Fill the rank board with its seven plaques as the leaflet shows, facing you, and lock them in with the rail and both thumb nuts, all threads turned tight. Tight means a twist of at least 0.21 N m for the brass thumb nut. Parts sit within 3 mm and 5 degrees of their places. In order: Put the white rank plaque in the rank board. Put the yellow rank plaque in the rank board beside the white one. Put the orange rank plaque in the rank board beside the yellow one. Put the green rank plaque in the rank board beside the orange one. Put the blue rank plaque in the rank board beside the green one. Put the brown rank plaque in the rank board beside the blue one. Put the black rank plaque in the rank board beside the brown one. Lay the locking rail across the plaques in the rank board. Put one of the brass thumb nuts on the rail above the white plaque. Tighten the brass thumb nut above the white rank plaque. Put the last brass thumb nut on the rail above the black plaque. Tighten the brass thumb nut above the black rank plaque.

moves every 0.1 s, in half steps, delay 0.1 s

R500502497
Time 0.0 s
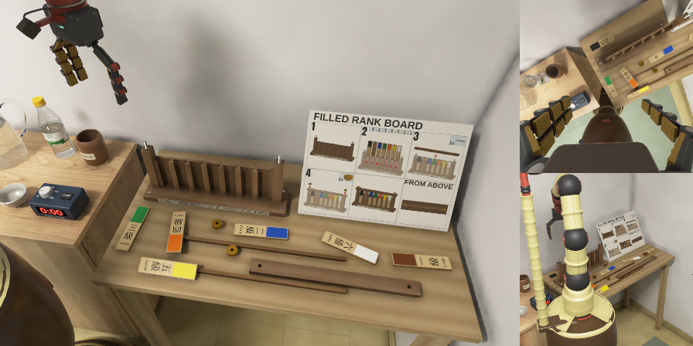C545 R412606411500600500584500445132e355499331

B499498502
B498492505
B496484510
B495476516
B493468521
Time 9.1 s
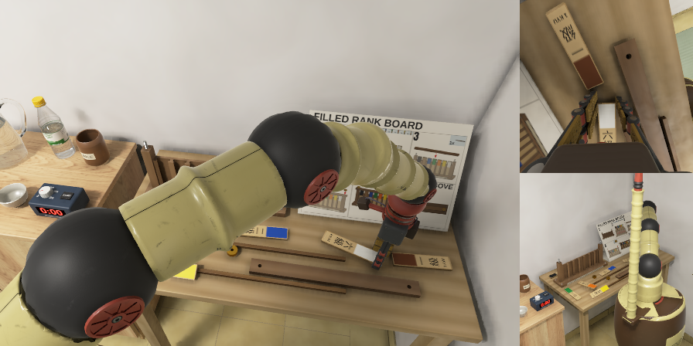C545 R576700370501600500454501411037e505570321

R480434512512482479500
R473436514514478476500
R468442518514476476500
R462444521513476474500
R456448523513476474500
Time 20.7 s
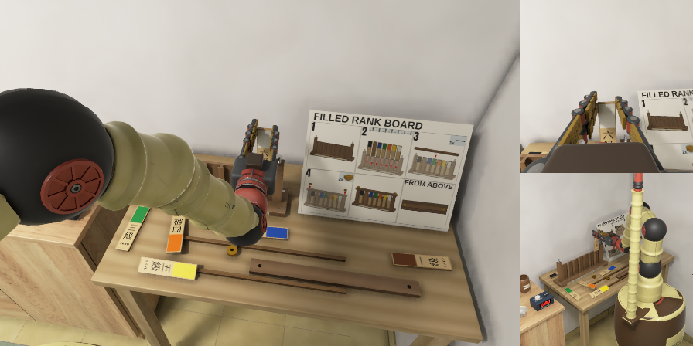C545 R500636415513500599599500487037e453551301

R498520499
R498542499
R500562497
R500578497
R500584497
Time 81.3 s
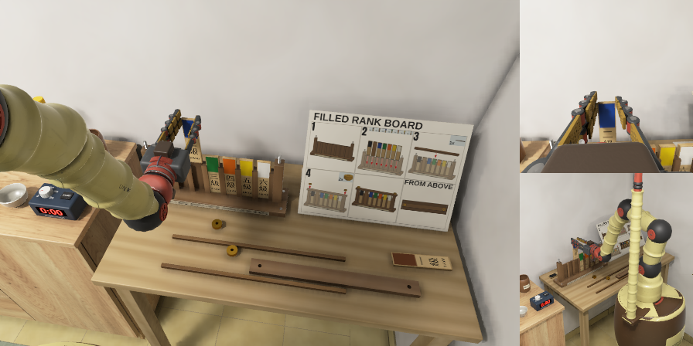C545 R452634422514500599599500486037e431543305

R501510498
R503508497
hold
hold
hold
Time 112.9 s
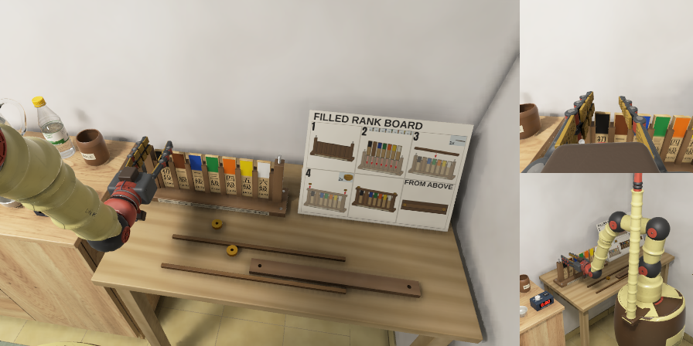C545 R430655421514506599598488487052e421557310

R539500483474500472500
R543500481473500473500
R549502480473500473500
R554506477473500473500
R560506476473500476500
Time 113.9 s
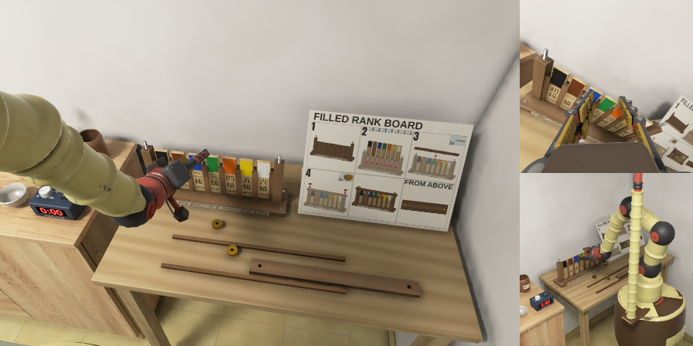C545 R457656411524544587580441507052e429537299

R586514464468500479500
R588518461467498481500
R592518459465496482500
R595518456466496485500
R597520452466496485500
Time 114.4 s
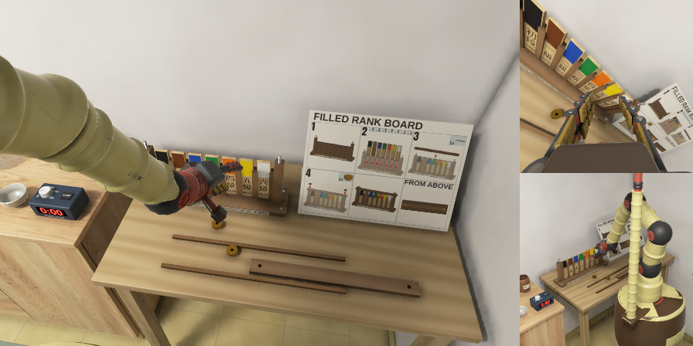C545 R480660401532562571568433529052e436532297

R599522451466494488500
R600524452465492490500
R601522451465492492500
R600524449465490495500
R599526447467488496500
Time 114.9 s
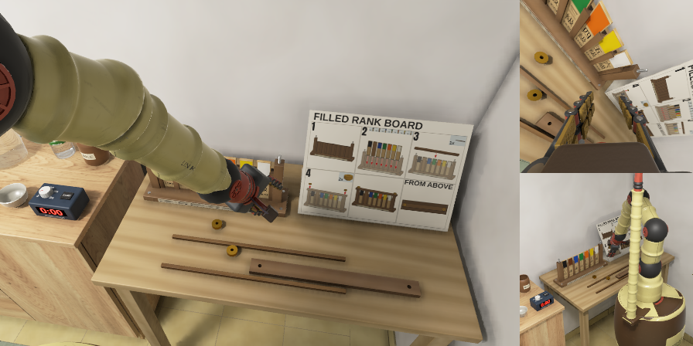C545 R506666389534579551558439554052e446531299

R600526442467486499500
R600526439468484502500
R598526442469482503500
R589528446469480506500
R583528448471478507500
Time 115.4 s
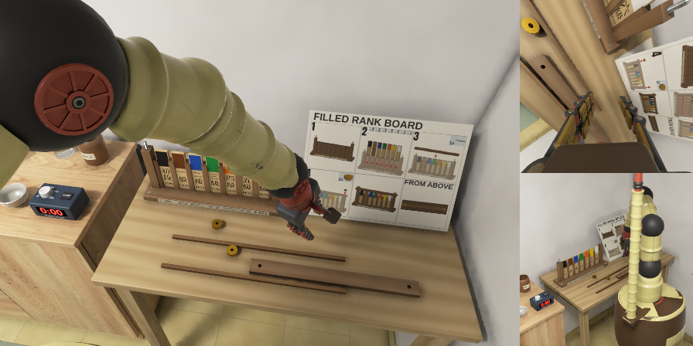C545 R531673375528591531548459577052e462534303

R574528452472478509500
R566528456474476510500
R560528461477474512500
R553528463479474514500
R543528468480474515500
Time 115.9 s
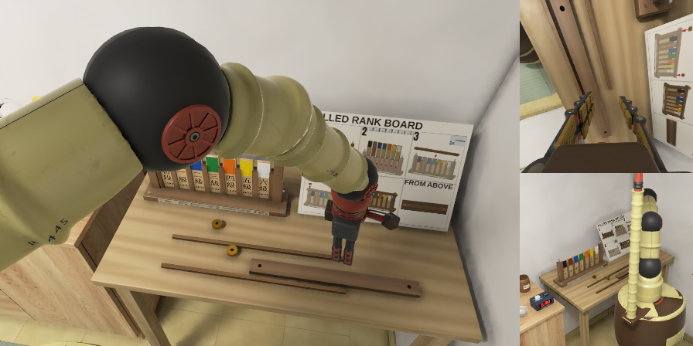C545 R550680363514598512532484593052e479543307

R534530474483474515500
R525534479488482511500
R518534484494488508500
R508526491
R504516495
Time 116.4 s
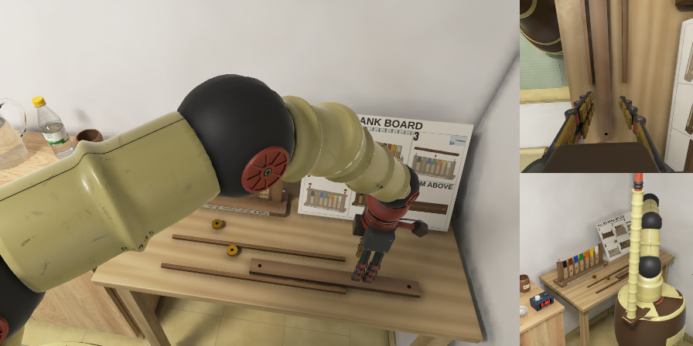C545 R559688356500600500514500599052e492554310

hold
R498502499
hold
hold
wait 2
R496500499
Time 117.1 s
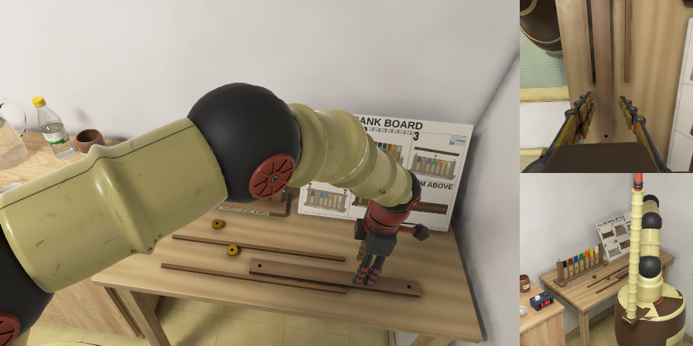C545 R560690356500600500514500599052e492556310

hold
hold
hold
R498510496
R498522493
R498536493
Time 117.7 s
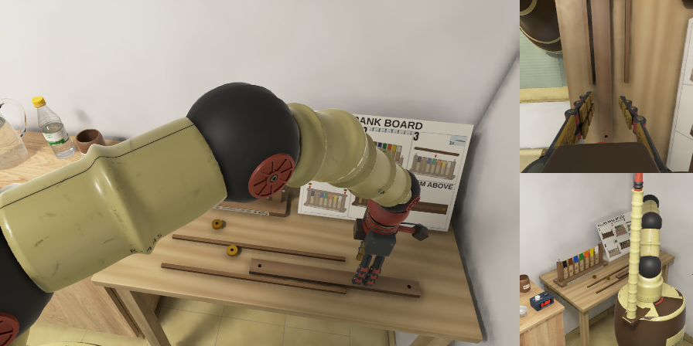C545 R560691356500600500514500599052e493556310

R499542494500500500500
R499538494
R498530496500500500474
R497520497
R497514497
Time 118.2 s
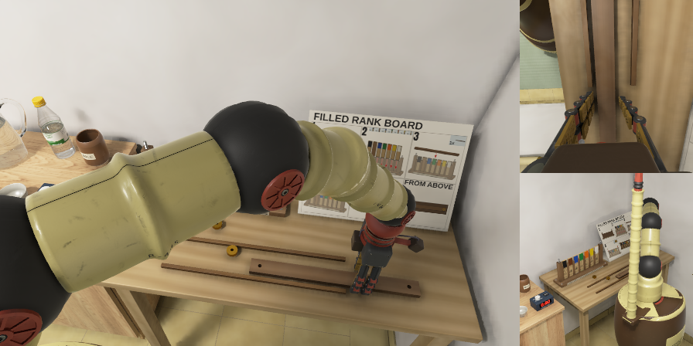C545 R560700355499600500514500599052e495562312

R498506499
hold
hold
hold
hold
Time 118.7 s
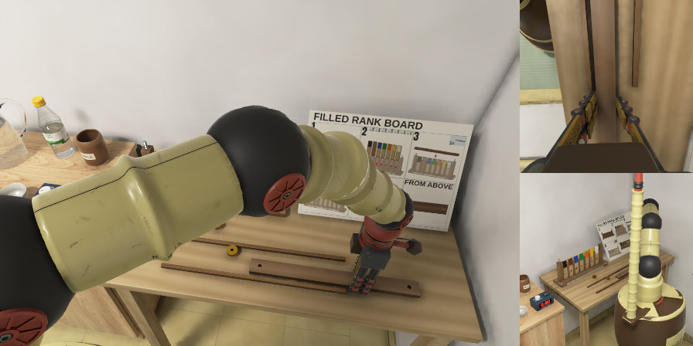C545 R560702355499600500514500599038e496563312

hold
R498492499
R497482500
R492462504500502500500
R480446509500506500500
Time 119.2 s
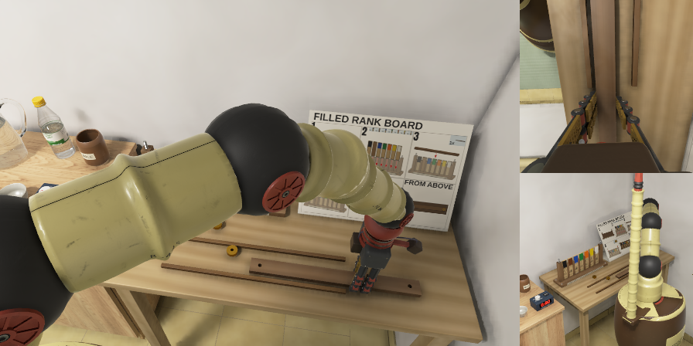C545 R560700355500600500514500599037e495562312

R462428521500510500500
R445424533499512502500
R432426543499510502500
R424432547499508502500
R419436550
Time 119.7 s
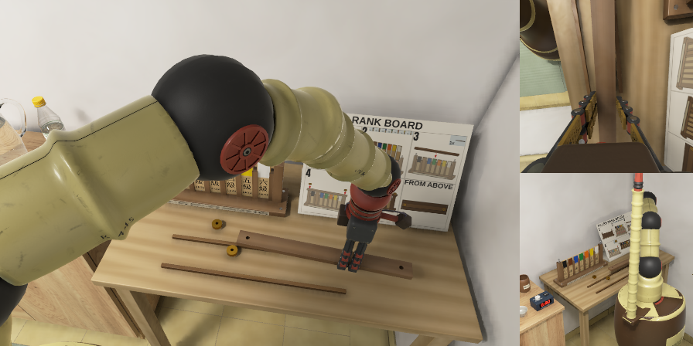C545 R549683362501600500522500598037e485548312

R417438552500502503500
R417440552
R417440552
R415442552
R415442555500498503500
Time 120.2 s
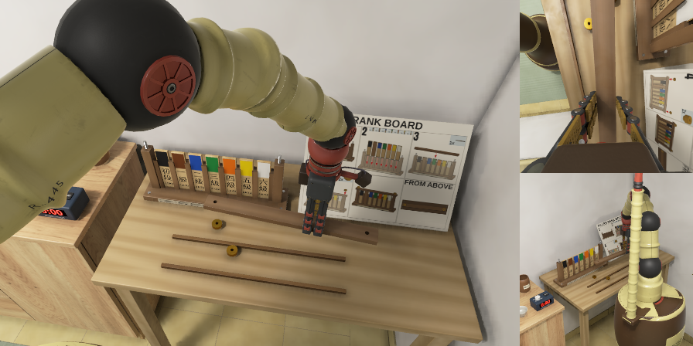C545 R528667375501600500524500597037e470536314

R413446554
R415446555
R413448554502498501500
R412450555
R413454554
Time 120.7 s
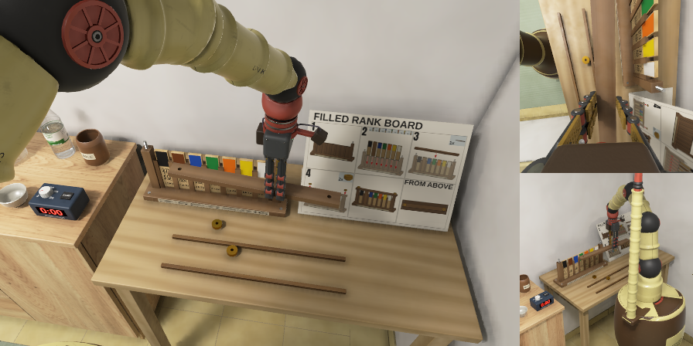C545 R506652390501600500523500597037e456529315

R416458553499496502500
R421468550499492502500
R431478544500490503500
R444492535500490503500
R456502526502492501500
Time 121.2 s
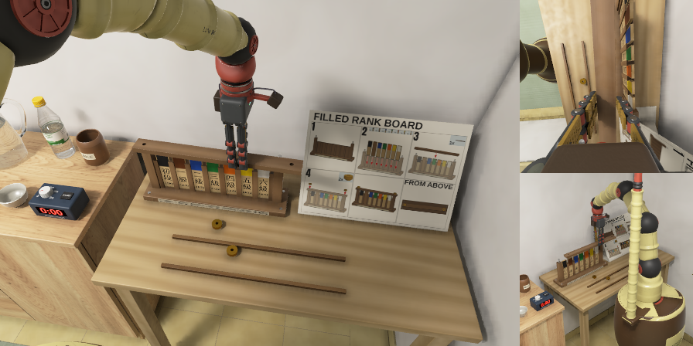C545 R485642403501600499518501598037e446526319

R472514516502494501500
R484520507
R494518501
R498512499
hold
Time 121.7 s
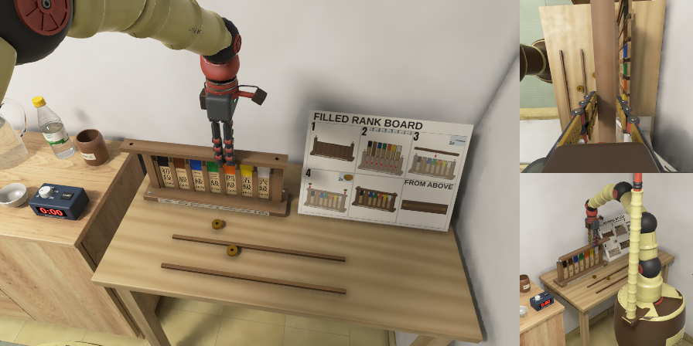C545 R478645408500600499514501599037e444527322

hold
hold
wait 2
R501502498
hold
hold
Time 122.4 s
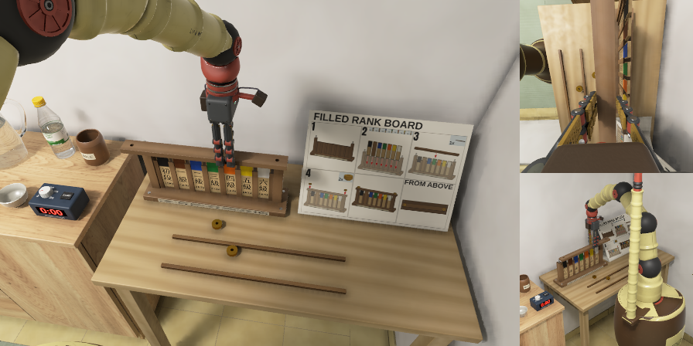C545 R478646408500600500514500599037e444528322

hold
R501500506
R503504515
R505508532
R508510545
R507512549
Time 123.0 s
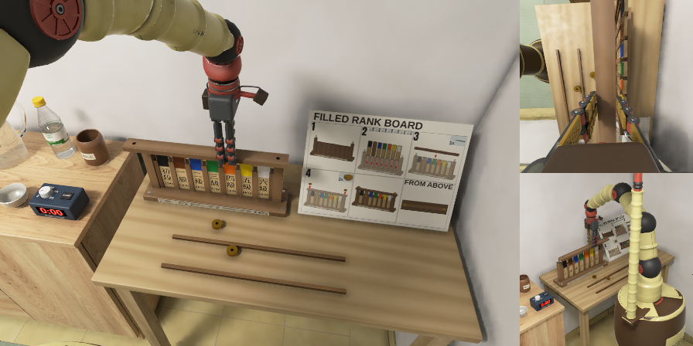C545 R479647411500600499514501599037e445530325

R506514546
R505512535
R504512521
R501512508
R500512500
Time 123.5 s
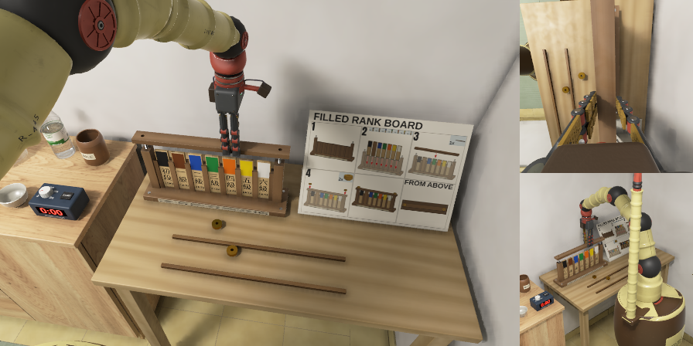C545 R480650422500600499514501599037e448537334

R500512497
R500510497
R498508499
R498506499
R500504497
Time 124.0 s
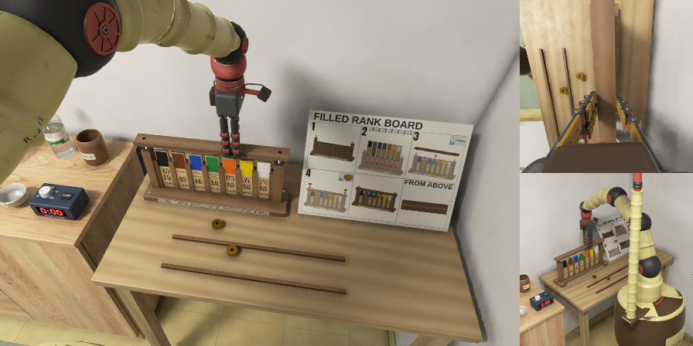C545 R480653423500600500514500599037e448538335

hold
hold
hold
R498506499
R500512497
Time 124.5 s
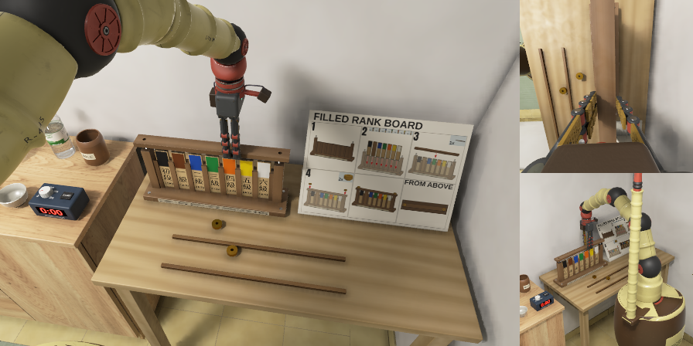C545 R480654423500600500514500599037e448538335

R500518497
R500520497
R500518497
R500512497500500500513
hold
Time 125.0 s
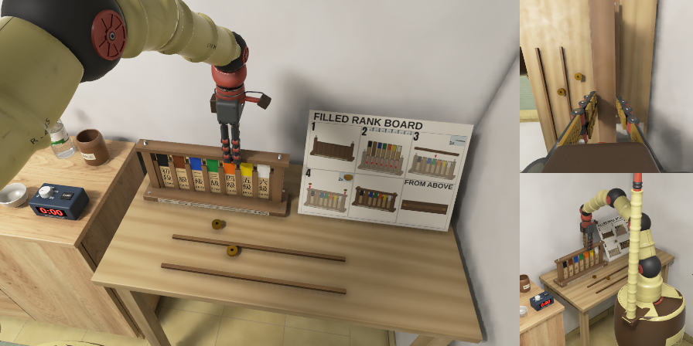C545 R480658423500600499514501599037e448540336

hold
hold
hold
hold
hold
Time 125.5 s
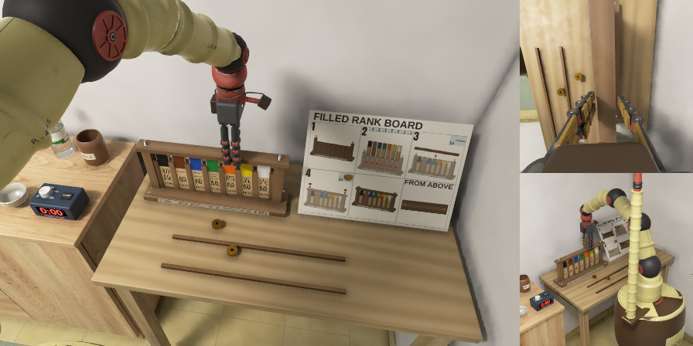C545 R480658423500600499514501599050e448540336

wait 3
R500494497
R500484497500498500494
R501470493500494500500
R500462484500486500500
R498462470500478500500
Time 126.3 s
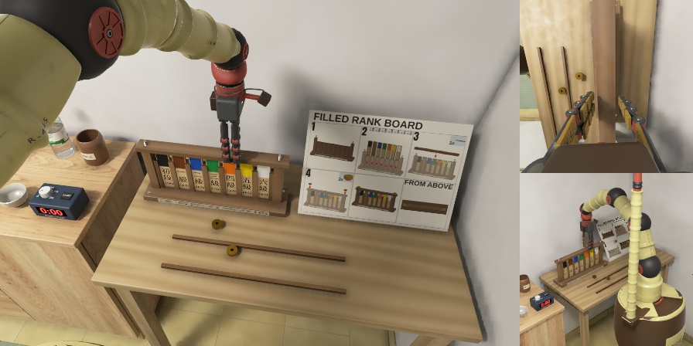C545 R480655422500600499512501599051e448539335

R498472455500470500500
R498488439500466500500
R498504426500466500500
R498526416499466502500
R497542411499466502500
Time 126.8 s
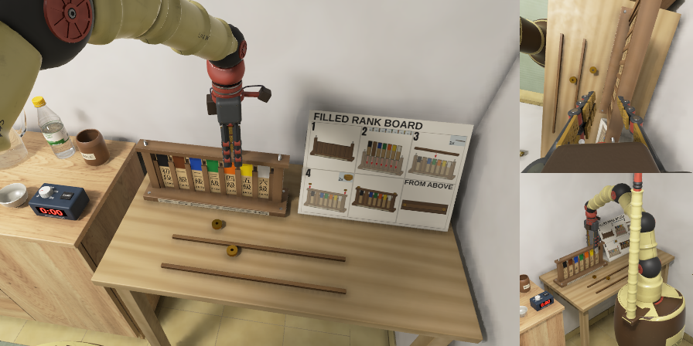C545 R480650410501600500485500599045e446530325

R498558413500470500500
R498566419500472500500
R499574425499472502500
R498580432500472500500
R498586442498472499500
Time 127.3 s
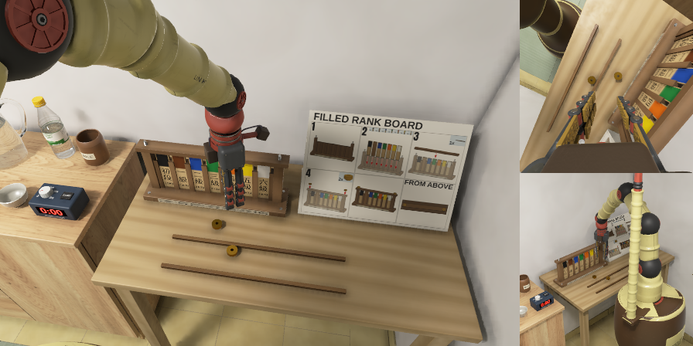C545 R480665388500600500458500591045e447528317

R497588449498472499500
R497582462500478500500
R499568473500484500500
R500546484
R499526494501498498500
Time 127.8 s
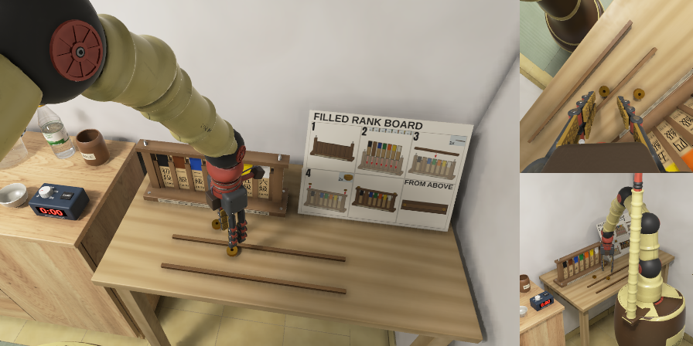C545 R480686377500600499439500580045e450536320

hold
hold
hold
hold
R500510497
R501522496
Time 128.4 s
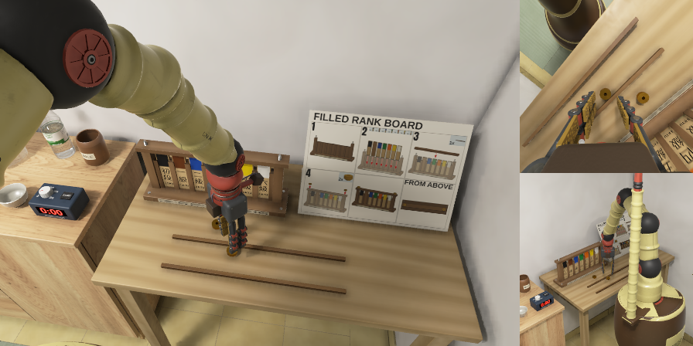C545 R480689376500600500439500579045e451537321

R501534496
R501540496
R501538496
R498530496500500500473
R498520496
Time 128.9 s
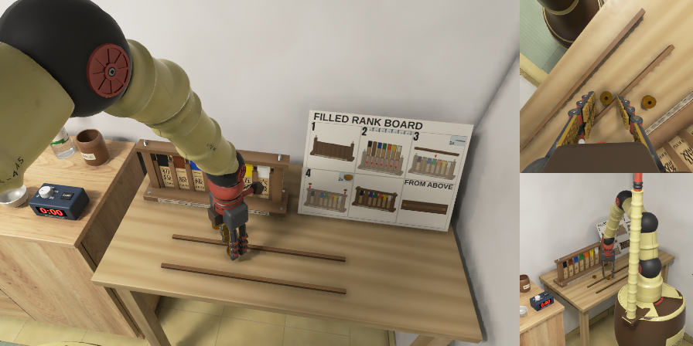C545 R480697376500600500439500579045e453542324

R498512499
hold
hold
hold
hold
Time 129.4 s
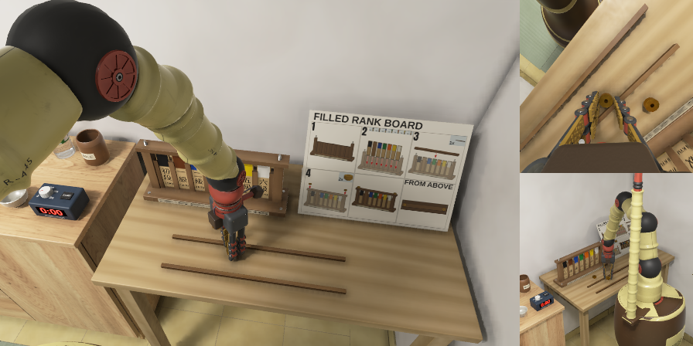C545 R480700376500600500439500579029e454544325

hold
hold
R500494497
R503480500500498500500
R508450512500496500500
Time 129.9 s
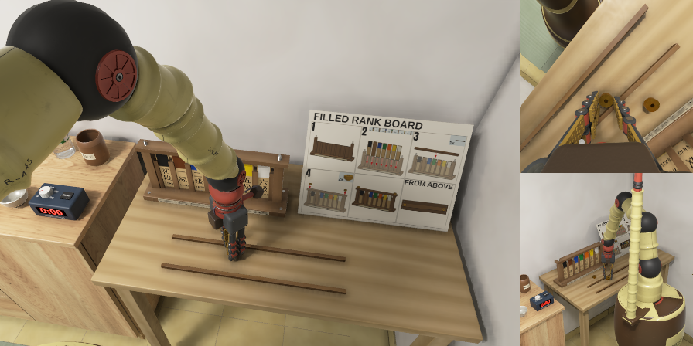C545 R480699375500600499439500579028e454544325

R515424523500494500500
R525408536500492500500
R533406545500490500500
R539406554500490500500
R539408557500490500500
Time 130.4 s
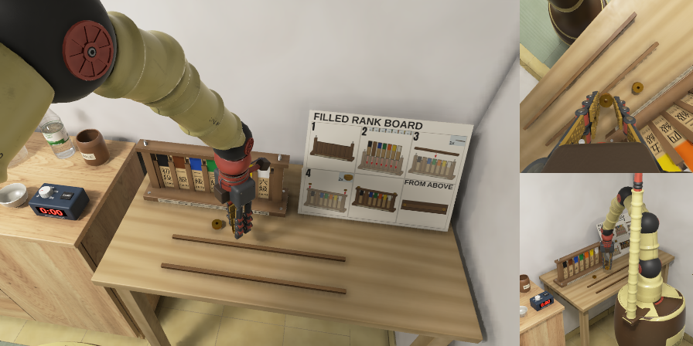C545 R485680383500600500434500575028e452535320

R539410560500492500500
R542414562500492500500
R544418561500492500500
R544422561500492500500
R540432558500492500500
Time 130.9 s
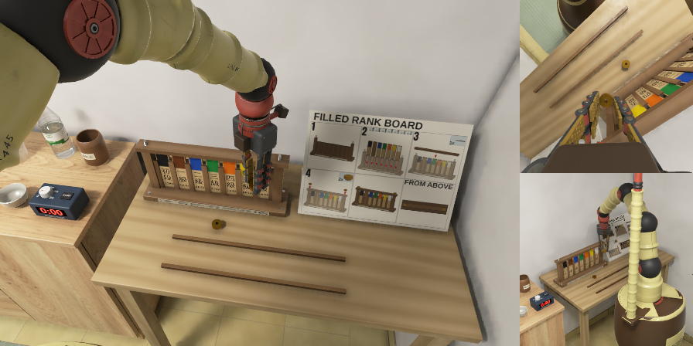C545 R496657399500600499428500570028e454531322

R539446554500494500500
R532468546
R525486536503498500500
R517506521
R510518510
